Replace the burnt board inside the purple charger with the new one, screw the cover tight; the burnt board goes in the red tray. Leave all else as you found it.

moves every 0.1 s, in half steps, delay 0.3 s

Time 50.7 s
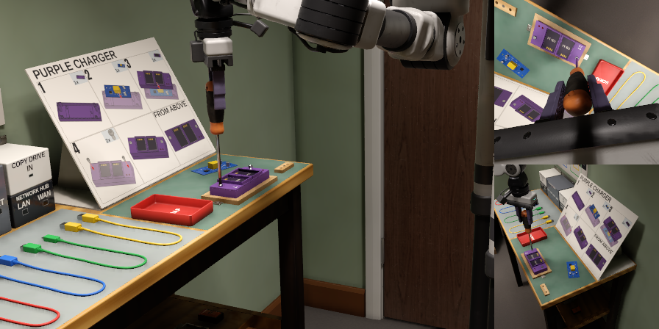C517 R481583625499600500539500408033e527531548

R496506501500382500500
R494504499500384498500e496504501
R494504499500384498500e496506499
R496504499500382498500e498500500
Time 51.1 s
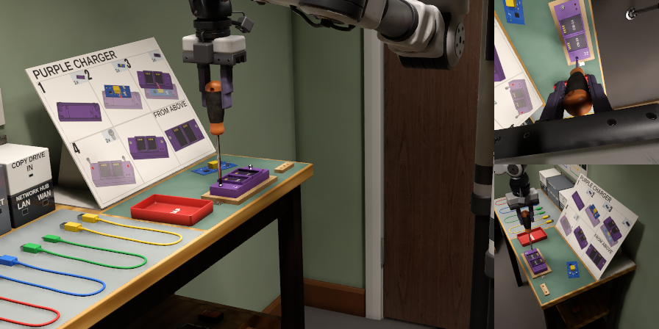C517 R480584626500600499594500466033e528525550

R496504499500382500500e500502498
R497504496500382500500
R497504496500382500500e500508498
R497504496500382500500
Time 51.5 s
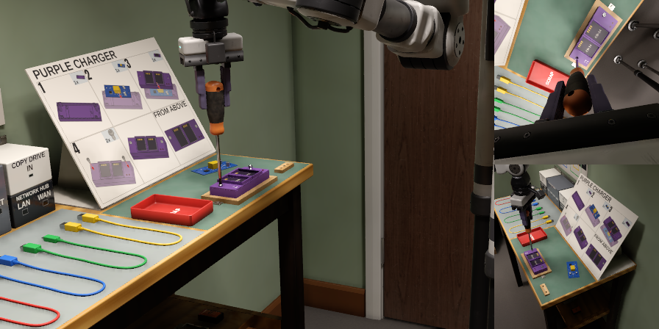C517 R479584626501600500583499556033e527526550

R497504496500384498500e502504498
R499504496500384498500e503504495
R501504496500382500500e505502495
R501504496500382500500e505504495
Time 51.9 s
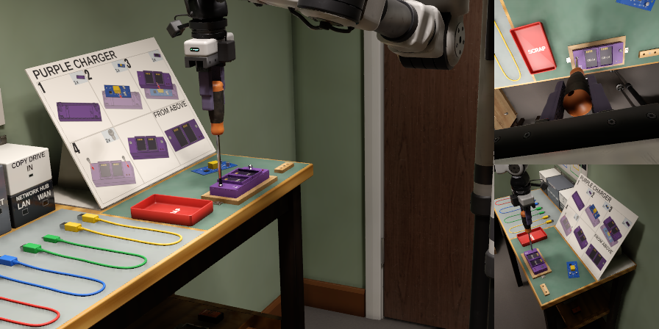C517 R479584625501600500524499597033e528525549

R501504496500382498500e508494497
R504504497500384498500e503506495
R504504497500390500500e506500497
R502504500500428500500
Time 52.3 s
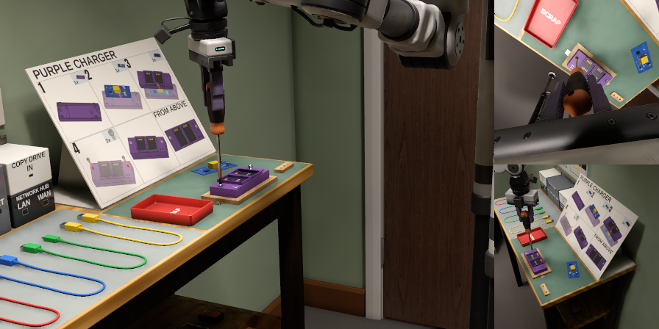C517 R479584624501600501445499583033e529525549

hold
R500504500
hold
R500502500
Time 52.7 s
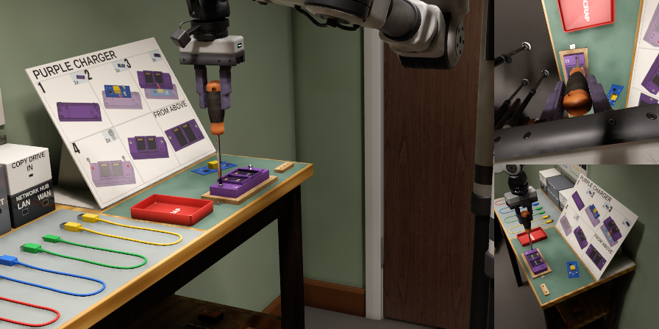C517 R480584624500600502406500535033e530525548

R498492500500508500500
R498482500500522500500
R498484502500560500500
R498492502500598500500
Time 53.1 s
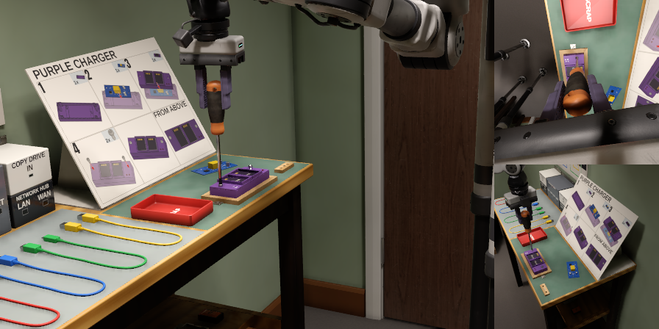C517 R480584624500600502406499535033e530525548

R497500505500618502500
R497500505500620502500e478546500
R499500504500620502500
R501500504498618502500
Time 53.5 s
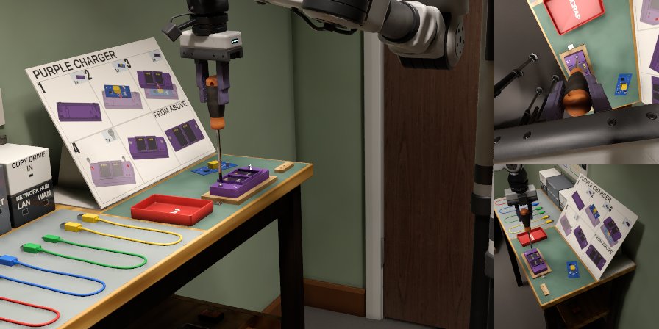C517 R479581624501600501435499576033e528530548

R501502504500602500500
R501504504500580500500e496500503
R500514502500546500500e504484501
R500518500500510500500
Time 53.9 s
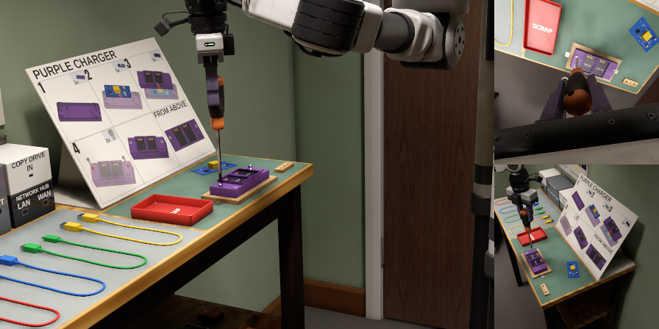C517 R479581625500600500514500599033e524538548

R500514498500458500500
R499506496500412500500
R501504496500390500500
R501502496500384498500e512482498
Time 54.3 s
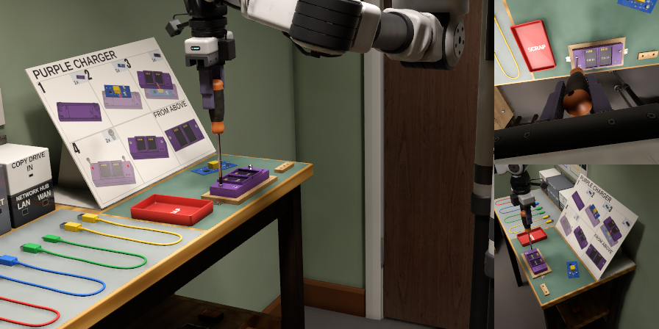C517 R479584625501600500537499593033e525535548

R501500496500384498500
R501500496500384498500
R504502497500384498500e517462503
R504504497500392500500e510482500
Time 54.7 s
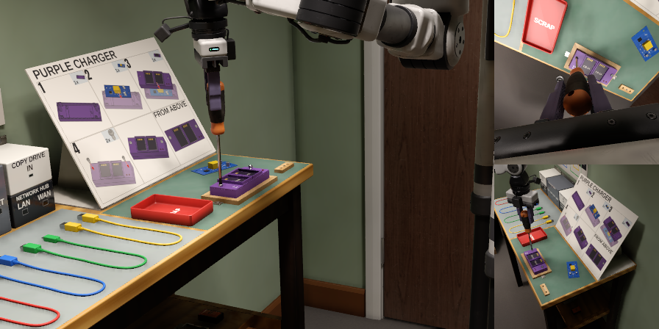C517 R479584624501600501462499593033e528530548

R502504500500430500500
hold
hold
hold
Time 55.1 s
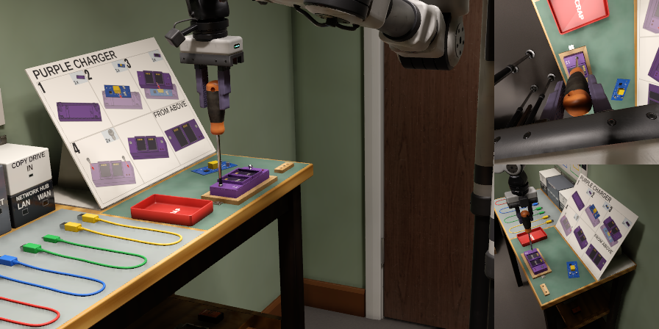C517 R480584624500600502408499539033e530525548

R500494500500508500500
R500484500500522500500
R498484500500562500500
R496492503500600500500e481538497
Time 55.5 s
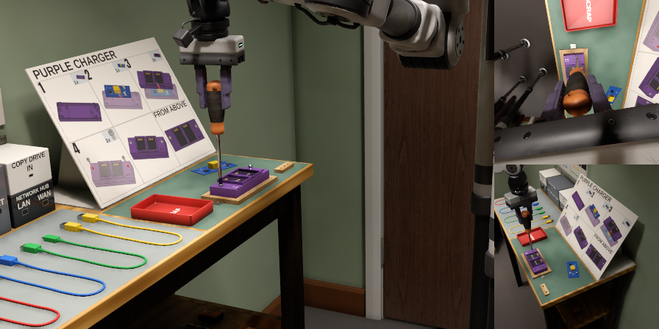C517 R480583624500600501407500536033e530524548

R497498505500620500500e475550498
R496500503500624502500
R499500504500624502500
R499500504500624502500
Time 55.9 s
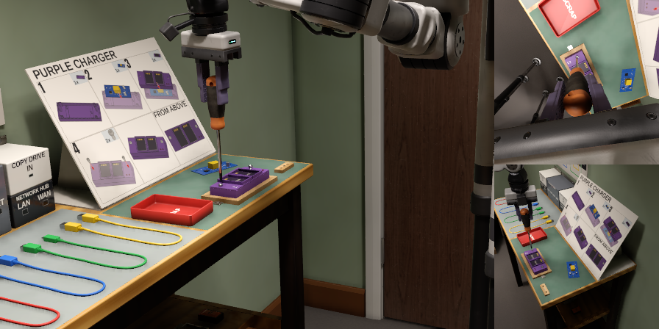C517 R479581624501600501454500589033e527531548

R499500506500624502500e492508503
R501500504500624502500
R503498504500624502500e498496502
R505500503500624500500e498496502
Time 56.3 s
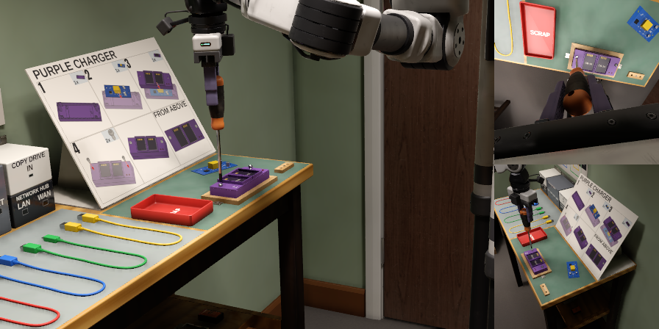C517 R479581625501600501529499596033e524537548

R504500501500624500500e498498502
R504500501500624500500e502494500
R504500501500624502500
R506500501500624502500e504500497
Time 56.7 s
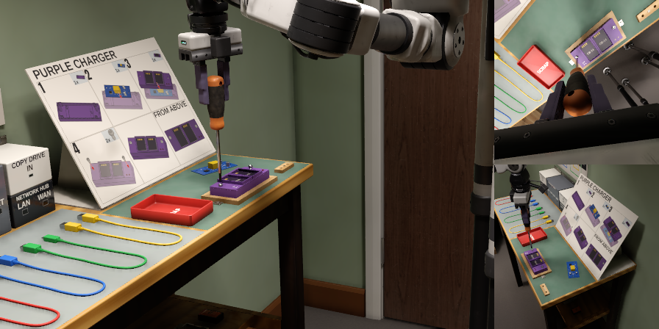C517 R480581626501600500593500538033e524537549

R504500499500626500500e504500497
R504498497500624500500e504498497
R504498497500624502500e506496497
R503500495500624502500
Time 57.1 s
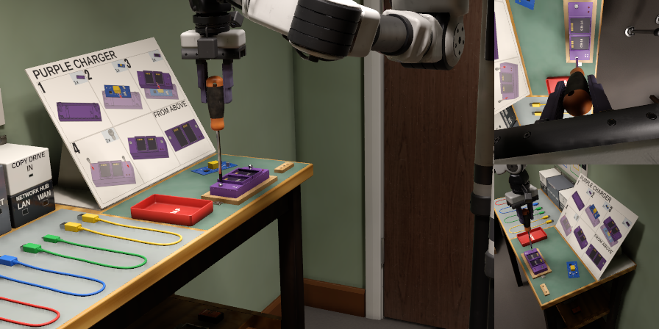C517 R480581626500600500587500451033e524537548

R501500496500624502500e506500497
R501500496500622500500e506498497
R499500496498604500500
R500504498500580500500
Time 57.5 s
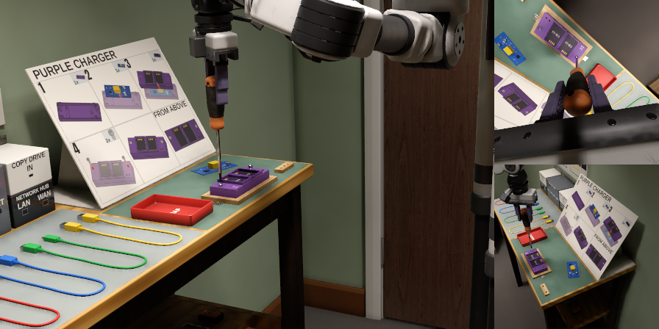C517 R481581625499600501518501402033e525538547

R500514500500546502500
R500520500500510502500
R500514500500456500500
R500506502500408498500
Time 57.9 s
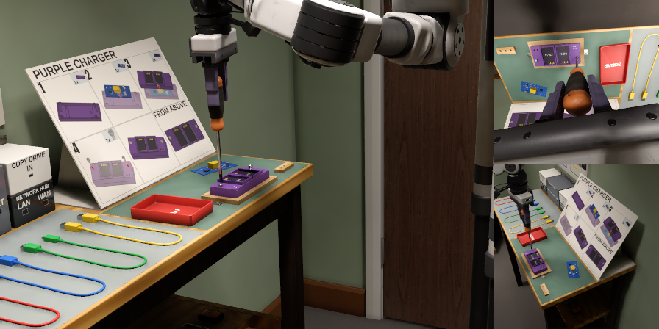C517 R481582625499600501460500408033e525541547

R499506504500382498500
R499506504500376498500
R499506504500376498500
R498506502500376498500e505470505
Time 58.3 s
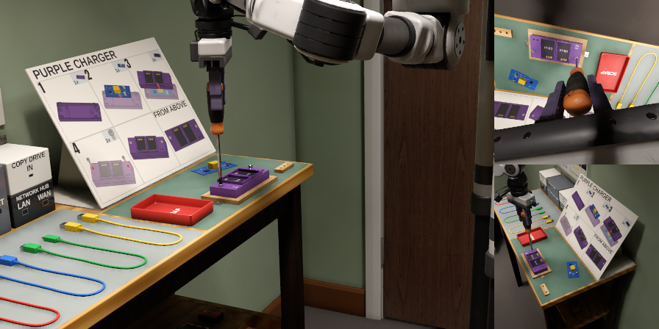C517 R481583625499600500511500401033e526537547

R496506503500376498500
R496506501500376498500
R496504501500376498500
R496502501500376498500e501488504
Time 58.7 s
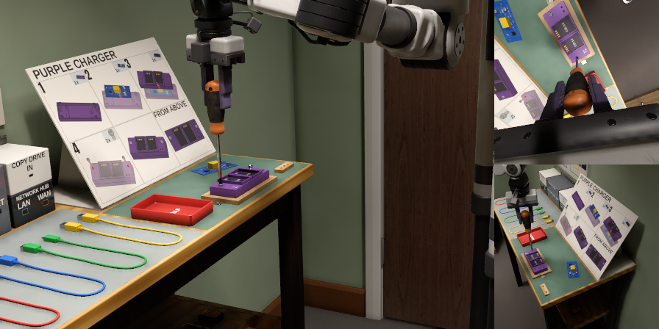C517 R481583626499600500583500444033e527530548

R496502499500376498500e498496502
R496500499500378498500e496510499
R497498496500378498500e502498500
R497498496500378498500e502500500
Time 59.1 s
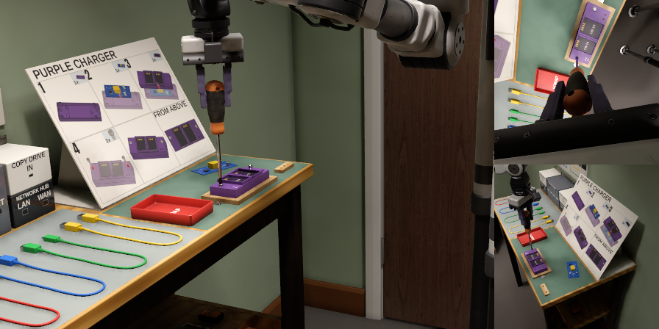C517 R480583626500600500596500528033e528525550

R497498496500378500500e504496499
R499498496500378498500e502502498
R499500496500378498500e503502495
R501504496500380498500e506498497
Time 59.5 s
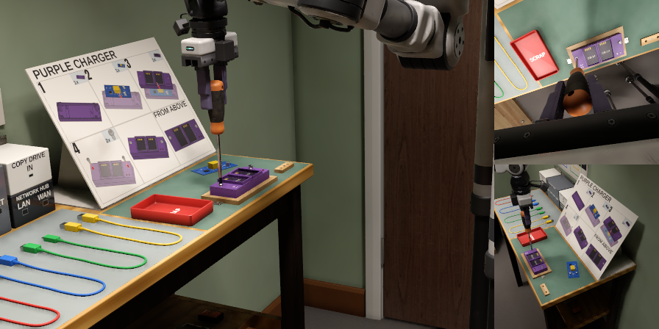C517 R479583625501600500540499591033e528526549

R501504496500380498500e505502495
R503504495500378498500e509492496
R504506497500378498500e508494497
R504506497500386498500e501514494
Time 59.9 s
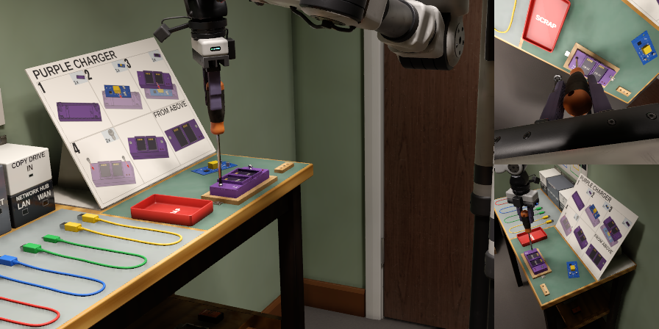C517 R479583624501600501457499590033e529526549

R502506500500428498500
R500506500500472498500
hold
hold
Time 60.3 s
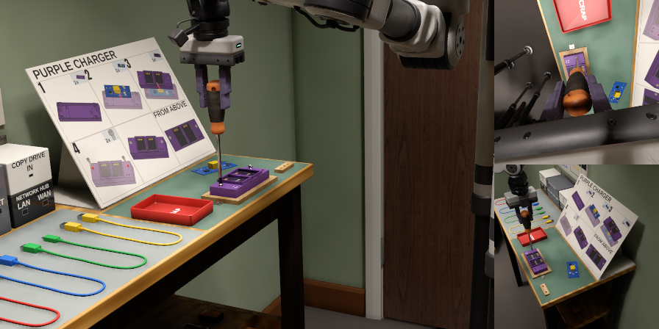C517 R480583624500600501407500537033e530526548

R500494500500508500500e498506498
R500484500500522500500e498508498
R498484500500562500500e491520497
R496492503500600500500e483536497
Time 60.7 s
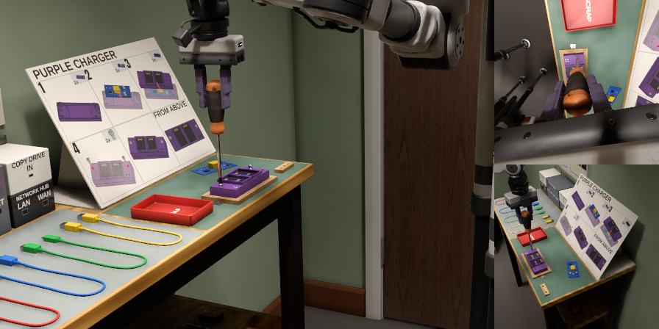C517 R480583624500600501407500536033e530526548

R496498503500620500500
R497500505500624502500
R499500504500624502500
R501500504500624502500e490520502
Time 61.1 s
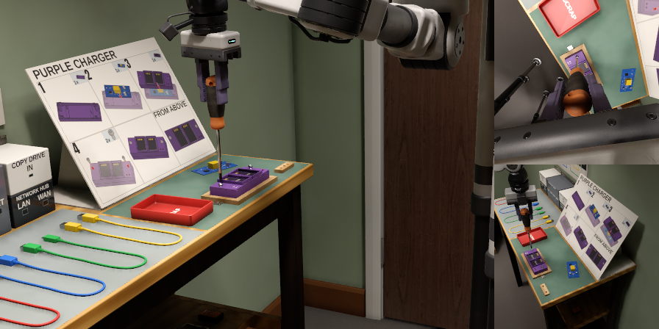C517 R479581624501600501445500583033e526533548

R501500504500624502500e494504503
R501500506500624500500e494500503
R503500506500624500500e498494502
R503500504500624500500
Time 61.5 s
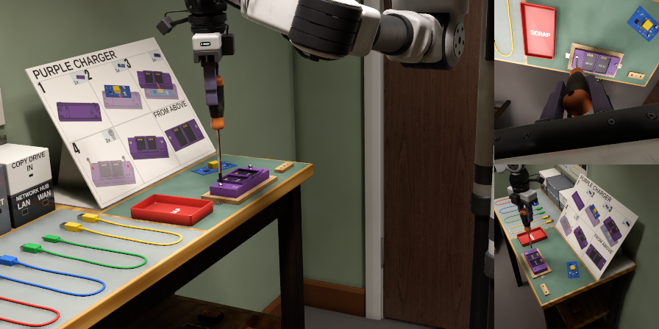C517 R479581625501600500530500595033e524537548

R504498501500624502500e504492499
R504500501502624502500e502500500
R504500499500624502500e504500497
R504500499500624500500e502498500
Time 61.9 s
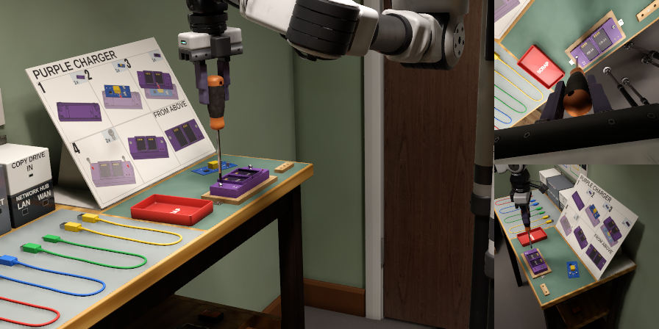C517 R479581626500600500593500537033e524537549

R504498499500624500500
R504498499500624500500e504498497
R504500497500624502500e505502495
R503500495500624502500e509494494
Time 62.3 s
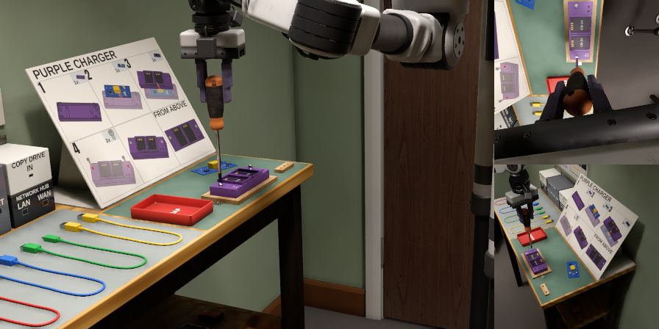C517 R480581626500600500587500452033e524537548

R503500495500624502500e506500497
R501500496500622502500
R499502496500604500500e502504498
R500506498500580500500e506488499
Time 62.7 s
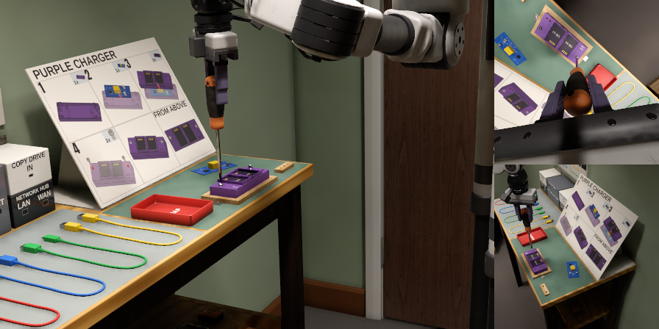C517 R481581625499600501518501402033e525537547

R500512498498546500500
R500518500500510502500
R500514502500456500500
R500506502500408498500
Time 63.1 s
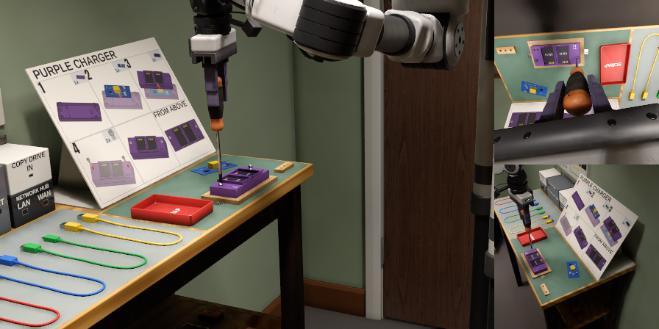C517 R481582625500600501460500408033e526537547

R501506504500382498500
R499506504500376498500e503470508
R499506504500376498500
R496506503500376498500
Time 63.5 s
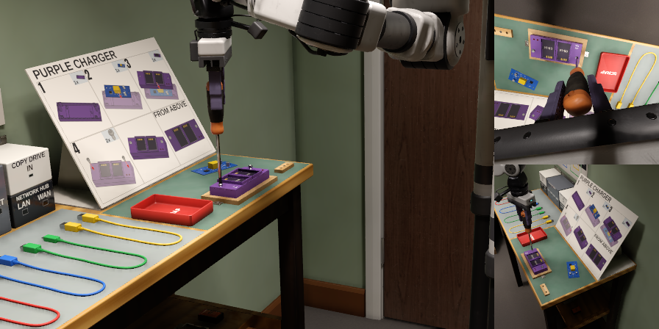C517 R481583625499600501511501401033e527533547

R496506503500376498500
R496504503500376498500e497490507
R496504501500378498500
R496502501500378498500e494502503
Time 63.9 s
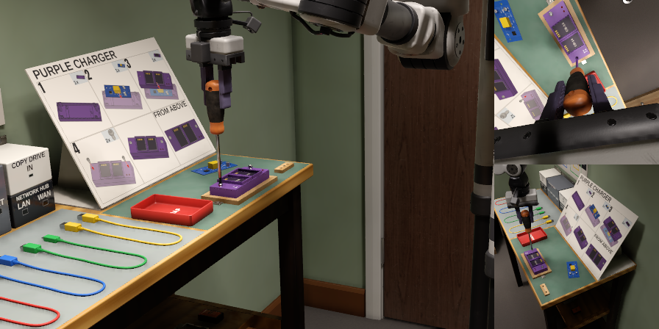C517 R480583626500600500583500444033e528526549

R496502499500376498500e498500500
R496500499500376498500e496508499
R495498497500376498500e500502498
R497498496500378498500e504494499
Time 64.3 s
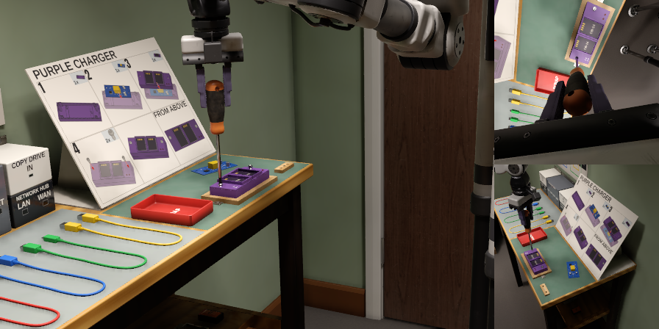C517 R480583626500600500596500528033e528525550

R497498496500380500500e504500497
R499498496500380500500e504500497
R499500496500378498500e501506496
R501504496500378498500
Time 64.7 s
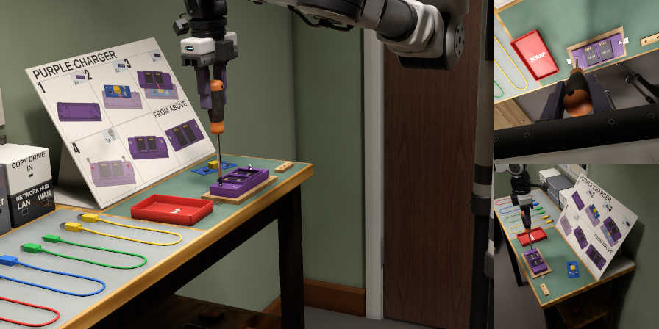C517 R479583625501600500531499595033e528525549

R501504496500380498500e503506495
R504504497500380500500
R504504497500378498500e508492499
R504504497500386498500e501514494
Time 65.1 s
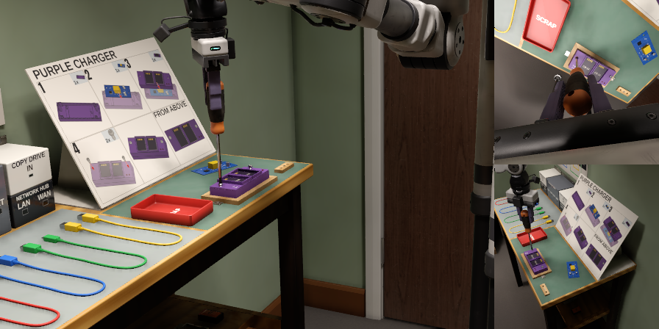C517 R479583624501600501457499590033e529525549

R502504500500426498500e493528493
hold
hold
R500506500500500500500
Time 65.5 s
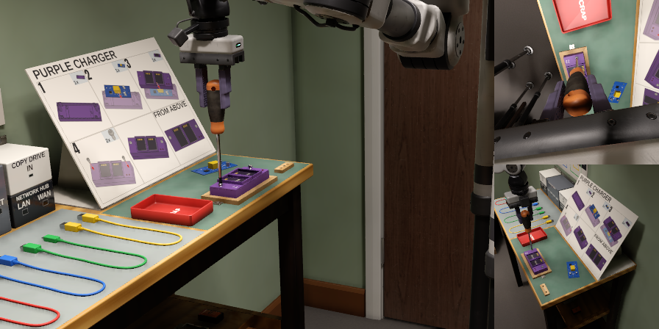C517 R480583624500600501407500537033e529527548

hold
hold
R500494500500508500500
R500482500500524500500
R498482500500562500500
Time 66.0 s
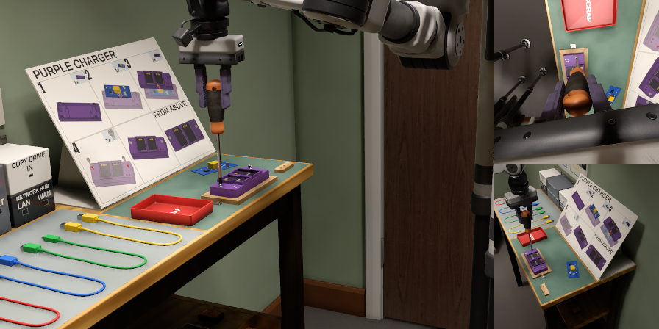C517 R480583624500600501406500535033e529527548

R496492503500600500500
R497500505500620500500
R497500505500624502500e480548500
R499500504500624502500
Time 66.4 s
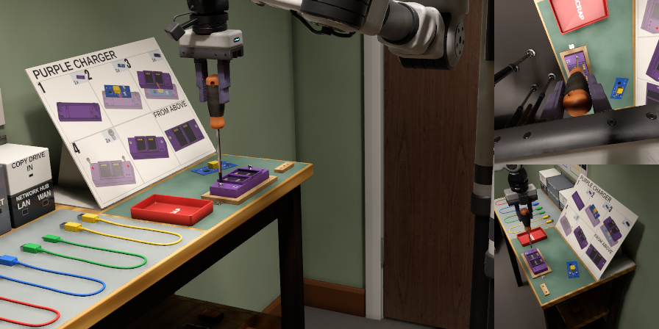C517 R479581624501600501436500577033e528530548

R501500504500624502500e491514504
R501500504500624500500e494500503
R501500504500624500500e498492502
R503500506502624500500e498498502
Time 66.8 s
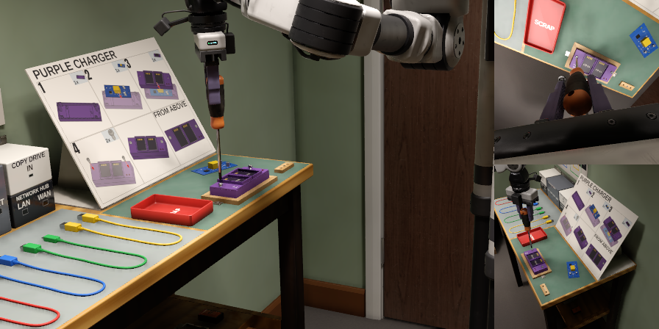C517 R479581625501600500508500600033e524537548

R503500504500624502500e500500500
R505498503500624502500e502496500
R504500501500624502500
R506500499500624500500e504498497
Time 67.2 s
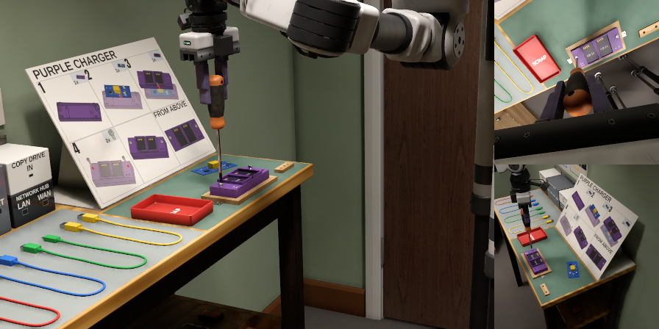C517 R479581626501600500582500557033e524537549

R504500499500624500500e504498497
R504498499500624500500e506492497
R504500499500624500500e505500495
R504500497500624502500
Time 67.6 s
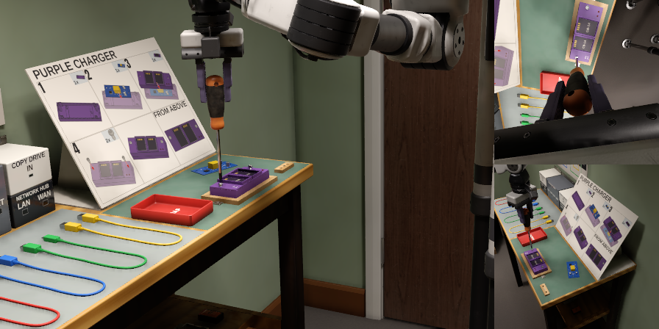C517 R480581626500600500596500472033e524536548

R503500495500624502500e507500495
R501500496500624500500
R501498496500620500500e506494497
R499502496500604502500e508494497
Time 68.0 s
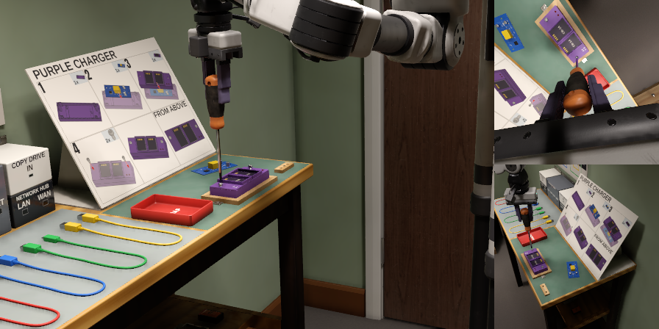C517 R481581625499600500539501408033e525538548

R499504496500582502500
R500512498500546500500
R500518500500510500500
R500514502500454500500
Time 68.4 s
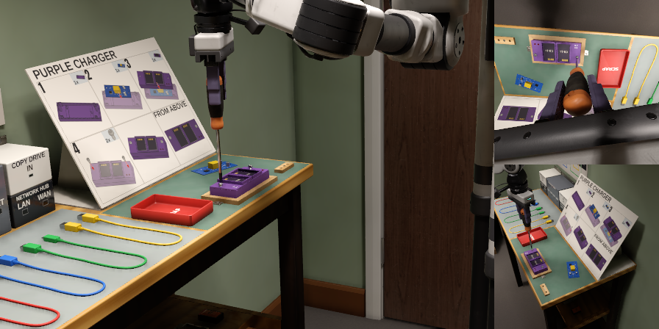C517 R481581625499600501466501406033e526538547

R503506504500408500500
R501506504500382498500e509454506
R499504504500378498500e505462507
R497504505500376498500
